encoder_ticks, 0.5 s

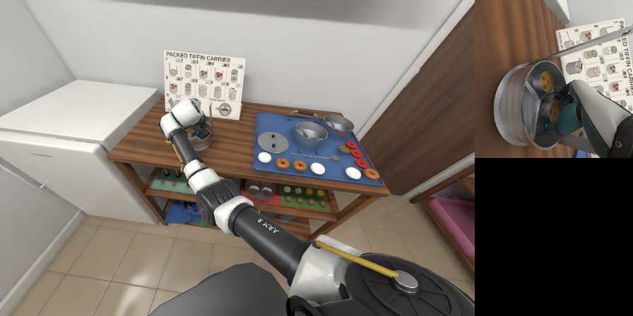R joints 61 -15 53 -36 -71 -3, 727 -168 35, 3 -46 -89, 100 6 0, 27, tips 15 18 125, 15 75 126, 7 45 63, -10 43 56, -22 42 50. Torso joints 233. Base. Head -25 40. Camera 137 -38 507, 60 -32 -73, -42 -91 6
2746,1877,2649,1635,1245,2019,27,15,18,125,15,75,126,7,45,63,-10,43,56,-22,42,50,233,0,0,2048,1762,2503

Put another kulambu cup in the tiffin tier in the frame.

2744,1877,2642,1633,1253,2024,32,15,13,124,15,79,126,7,44,63,-10,42,56,-22,42,50,233,0,0,2048,1762,2504
